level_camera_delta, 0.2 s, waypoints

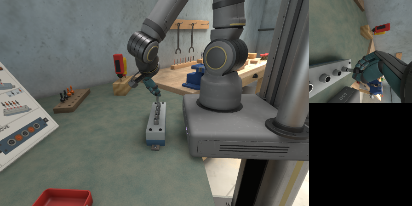R 1 194 551, 45 87 21, -42 0 91, 16, tips 14 24 104, 20 52 106, 6 52 105. Base. Camera 1167, -2 39 92, 100 4 0

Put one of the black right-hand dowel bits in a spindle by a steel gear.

R503506504500500500485t500507498i499496499m499497499 B500500500
